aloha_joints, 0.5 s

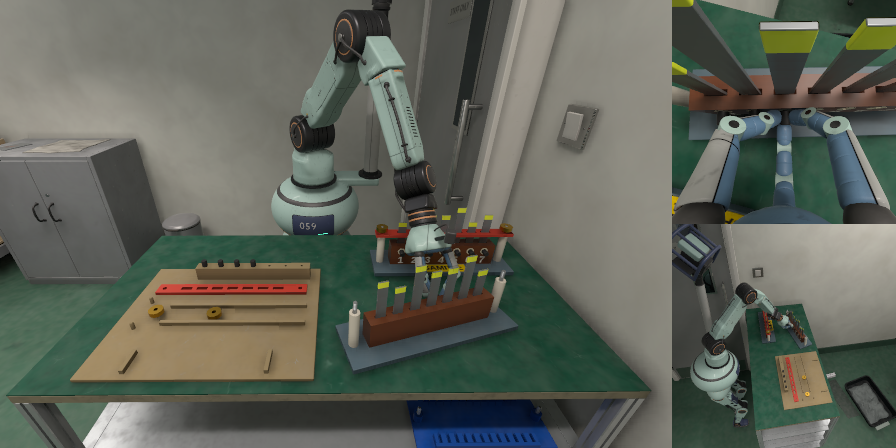R joints -32 37 110 64 -14 69, 537 286 56, 58 14 -80, -17 -94 -29, 7, tips 0 -12 146, 11 8 145, -8 5 144. Torso joints 313. Base. Camera 1039 66 493, -88 1 -47, 1 100 0
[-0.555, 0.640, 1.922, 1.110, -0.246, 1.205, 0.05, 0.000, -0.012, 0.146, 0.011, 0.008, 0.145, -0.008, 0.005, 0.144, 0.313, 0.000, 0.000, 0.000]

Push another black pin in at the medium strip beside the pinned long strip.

[-0.552, 0.644, 1.914, 1.101, -0.248, 1.212, 0.00, 0.000, -0.003, 0.141, 0.004, -0.005, 0.139, -0.002, 0.001, 0.140, 0.313, 0.000, 0.000, 0.000]
